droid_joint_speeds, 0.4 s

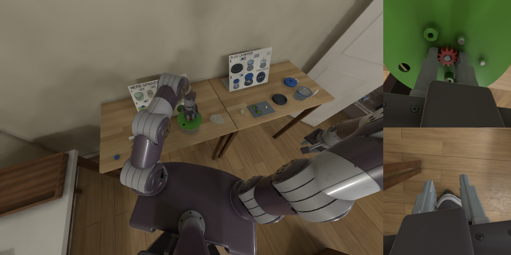R joints 46 9 17 115 0 18 0, 338 -477 315, 23 -25 -94, -71 -70 1, 34. L joints -7 51 21 75 1 33 39, 519 127 118, -1 0 -100, 52 -85 0, 25. Torso joints 891. Base. Camera 9 12 871, 50 10 -86, 20 -98 0

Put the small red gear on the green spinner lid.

[0.00, 0.00, 0.00, 0.00, 0.00, 0.00, 0.00, 0.64, 0.00, 0.01, 0.00, 0.00, 0.00, 0.00, 0.00, 0.57, 0.000, 0.000, 0.000, 0.000]
